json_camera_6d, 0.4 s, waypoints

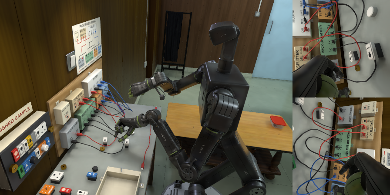R -83 -5 1309, -43 32 84, -83 23 -51, 16, tips 15 25 124, 15 70 125, 7 44 74, -10 40 66, -21 39 60. L -143 204 1077, -63 77 -7, 58 41 -70, 15, tips 15 -26 124, 15 -68 126, 7 -44 74, -10 -40 66, -22 -39 60. Base. Camera 794, 5 -88 -46
{"right": {"position": [-0.083, -0.005, 1.309], "rotation": [0.354, 0.920, -0.169, -0.829, 0.225, -0.511], "gripper": 0.016, "thumb": [0.015, 0.025, 0.124], "index": [0.015, 0.070, 0.125], "middle": [0.007, 0.044, 0.074], "ring": [-0.010, 0.040, 0.066], "little": [-0.021, 0.039, 0.060]}, "left": {"position": [-0.143, 0.204, 1.077], "rotation": [0.509, 0.487, 0.710, 0.584, 0.411, -0.700], "gripper": 0.015, "thumb": [0.015, -0.026, 0.124], "index": [0.015, -0.068, 0.126], "middle": [0.007, -0.044, 0.074], "ring": [-0.010, -0.040, 0.066], "little": [-0.022, -0.039, 0.060]}, "base": [0.000, 0.000, 0.000]}

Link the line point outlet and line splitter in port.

{"right": {"position": [-0.029, 0.017, 1.394], "rotation": [0.213, 0.949, -0.235, -0.940, 0.132, -0.316], "gripper": 0.009, "thumb": [0.016, 0.033, 0.123], "index": [0.016, 0.063, 0.124], "middle": [0.006, 0.044, 0.074], "ring": [-0.010, 0.040, 0.065], "little": [-0.021, 0.039, 0.059]}, "left": {"position": [-0.094, 0.226, 1.067], "rotation": [0.375, 0.428, 0.822, 0.788, 0.319, -0.526], "gripper": 0.014, "thumb": [0.015, -0.026, 0.124], "index": [0.015, -0.067, 0.126], "middle": [0.006, -0.044, 0.074], "ring": [-0.010, -0.040, 0.067], "little": [-0.022, -0.039, 0.059]}, "base": [0.000, 0.000, 0.000]}
